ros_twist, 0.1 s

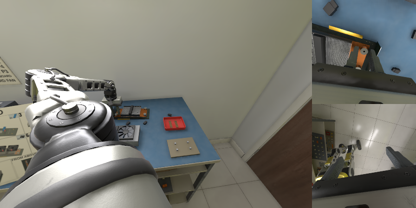R 280 -356 1143, 0 0 -100, 0 -100 0, 110. L 152 689 889, 0 0 -100, -88 48 0, 28. Base. Head 57 36. Camera 88 74 1360, 44 68 -58, 84 -54 0

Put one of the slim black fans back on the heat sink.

right_twist: {linear: {x: 0.000, y: 0.000, z: 0.000}, angular: {x: 0.00, y: 0.00, z: 0.00}}
right_gripper: {position: 0.110}
left_twist: {linear: {x: 0.002, y: -0.006, z: 0.052}, angular: {x: 0.00, y: 0.00, z: 0.00}}
left_gripper: {position: 0.028}
cmd_vel: {linear: {x: 0.000, y: 0.000}, angular: {z: 0.00}}
head: {pan: 0.00, tilt: 0.00}
